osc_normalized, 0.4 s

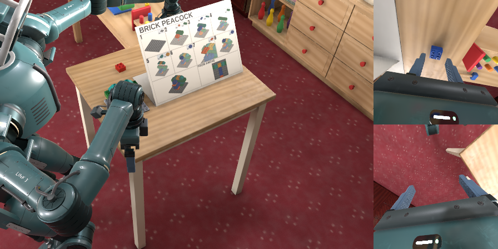R 382 -167 213, 0 0 -100, 0 100 0, 110. L 544 598 53, 14 8 -99, -50 87 0, 50. Base. Camera 437 -862 1077, 9 67 -74, 100 -7 6

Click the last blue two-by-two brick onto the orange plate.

[0.000, 0.000, 0.000, 0.000, 0.000, 0.000, -1.00, -0.002, -0.001, -0.162, 0.001, 0.000, 0.008, 0.09, 0.000, 0.000, 0.000]
